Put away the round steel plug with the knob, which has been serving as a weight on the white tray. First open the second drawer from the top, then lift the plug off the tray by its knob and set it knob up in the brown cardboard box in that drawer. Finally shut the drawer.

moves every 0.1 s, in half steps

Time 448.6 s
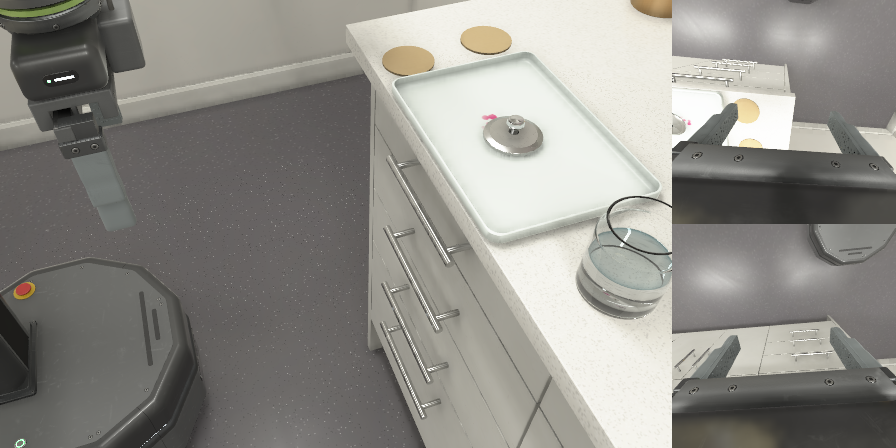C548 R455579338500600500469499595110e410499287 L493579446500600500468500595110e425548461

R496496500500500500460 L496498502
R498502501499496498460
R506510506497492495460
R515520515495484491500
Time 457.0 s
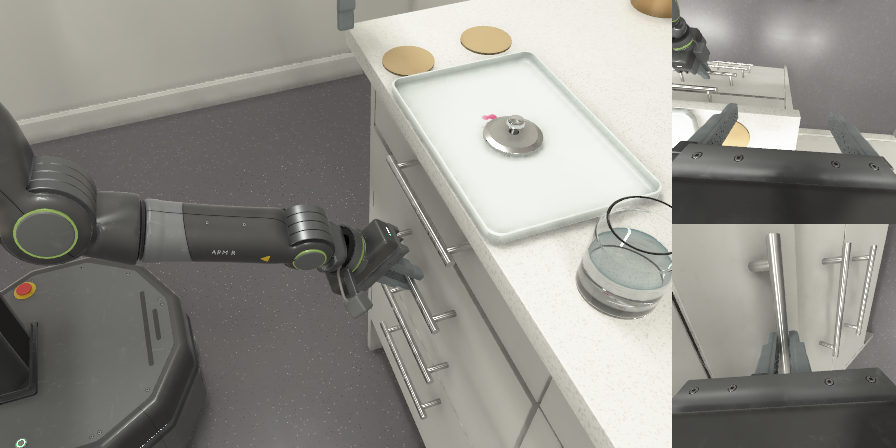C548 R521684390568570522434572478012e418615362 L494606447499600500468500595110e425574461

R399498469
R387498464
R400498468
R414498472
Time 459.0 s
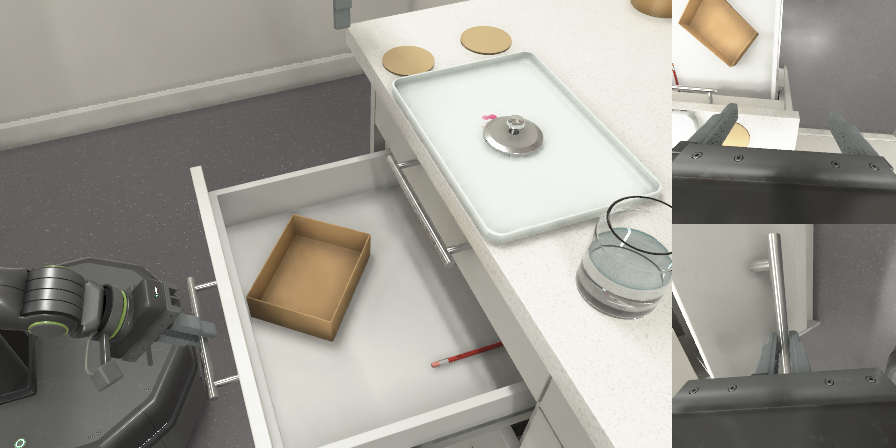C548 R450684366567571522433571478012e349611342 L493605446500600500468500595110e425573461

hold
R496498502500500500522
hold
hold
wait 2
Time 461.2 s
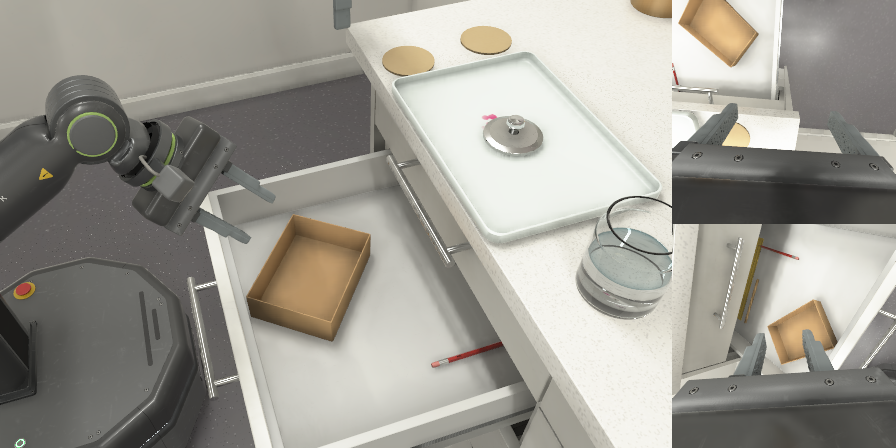C548 R475629373561578514448553433044e380613331 L493605446500600500468500595110e425573461

R573430524477480499500
R573430524477482499500
R573430524477482499500
R574434523478482501500
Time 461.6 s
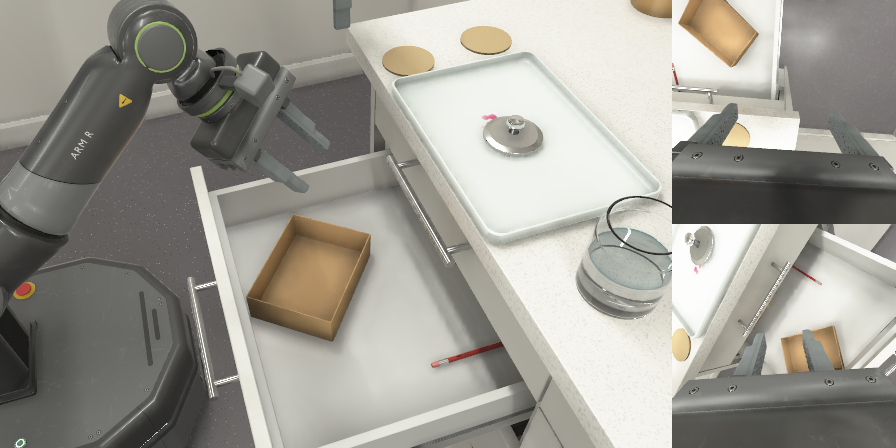C548 R492614378559580509459539418044e407612337 L493605446500600500468500595110e425573461

R578438526477480499500
R582442525477480499500
R586450528475480500500
R589458529474480498500
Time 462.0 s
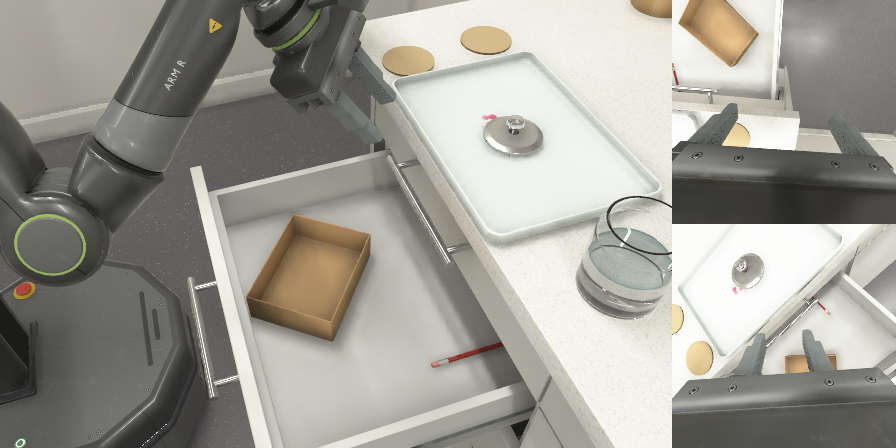C548 R511603384558582503473522406044e431606348 L493605446500600500468500595110e425573461

R590470530474478498500
R592478529477478499500
R587486530478482498500
R574492523480484497500
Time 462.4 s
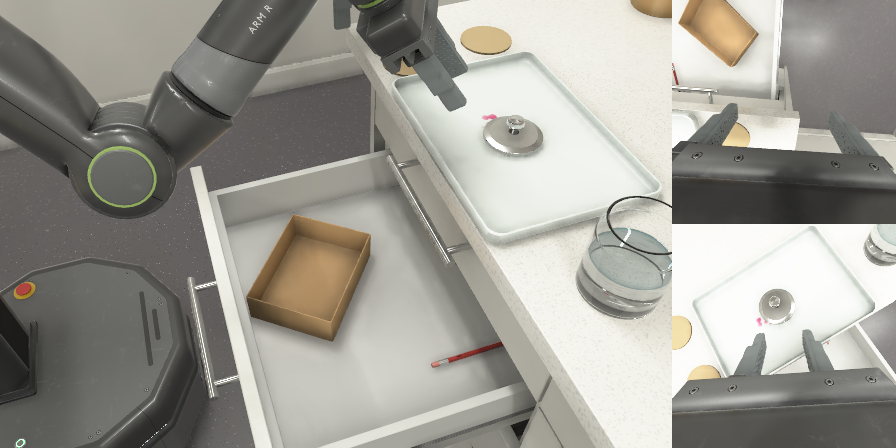C548 R531599390558582497487505401044e445597361 L493605446500600500468500595110e425574461

R551498518486488499500
R528498510492494498500
R509498504496498497500
hold
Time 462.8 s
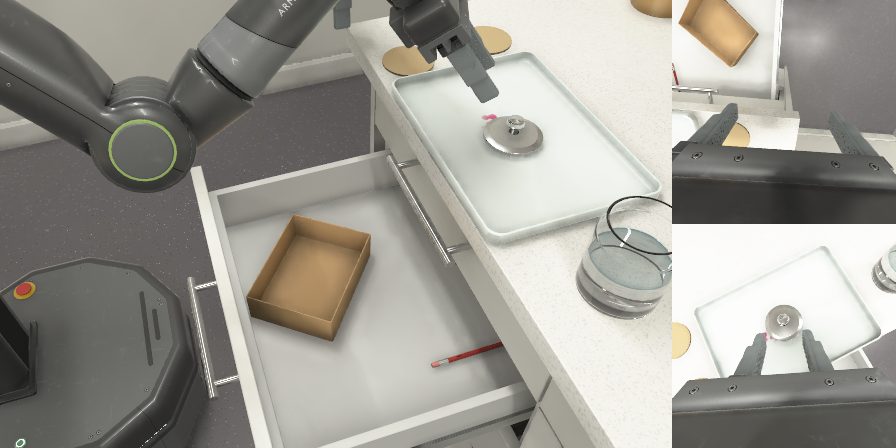C548 R537599391558581495492500400044e450593366 L493605446500600500468500595110e424574461

R498500501
hold
hold
R507510501500500500496
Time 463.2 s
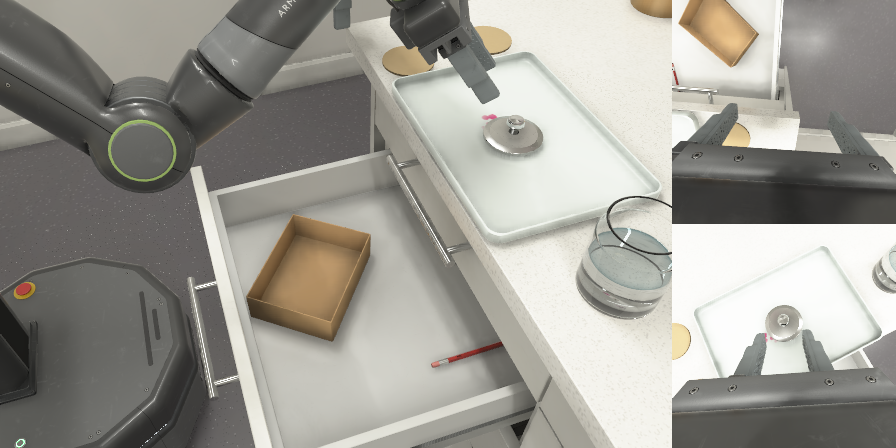C548 R538599391559581495492500400044e450593366 L493605446500600500468500595110e424574461

R519524501
R525532500
R527536499
R525534500
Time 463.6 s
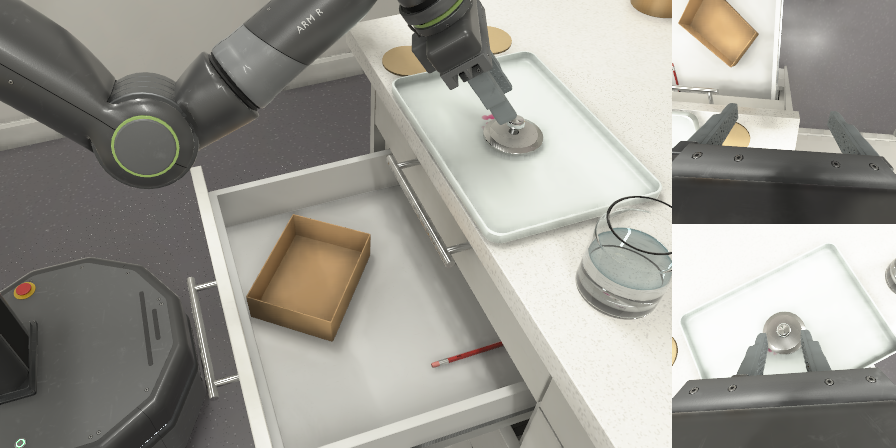C548 R544607391558581495492500400040e450593367 L493605446500600500468500595110e425574461

R519530501
R513524499
R509520500
R504510500
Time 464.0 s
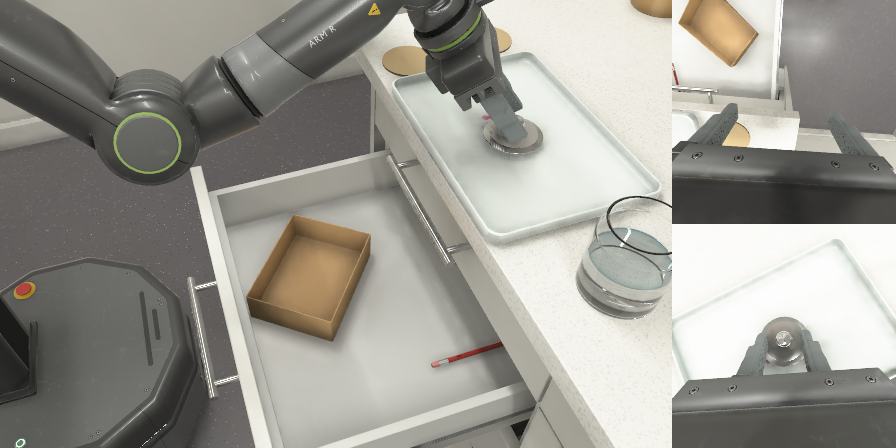C548 R547613391558581495492500400040e451593368 L493605446500600500468500595110e424574461

hold
hold
hold
R496498502500500500460
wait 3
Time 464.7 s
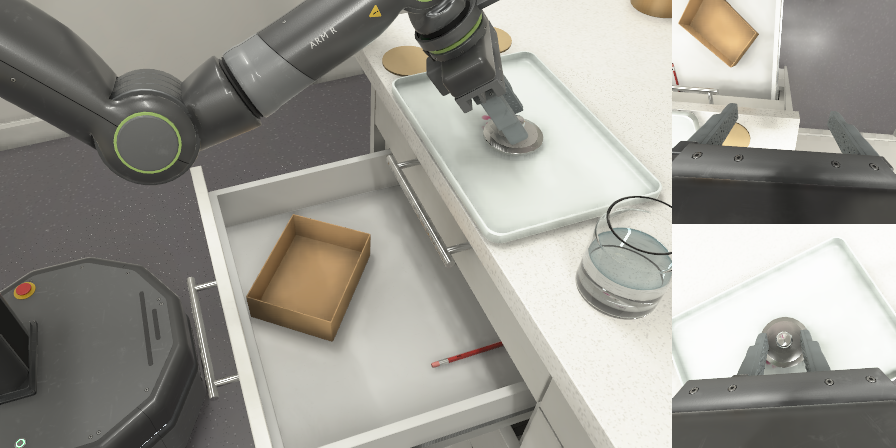C548 R547613391558581495492500400032e451593368 L493605446500600500468500595110e424574461

hold
hold
hold
hold
R494488501
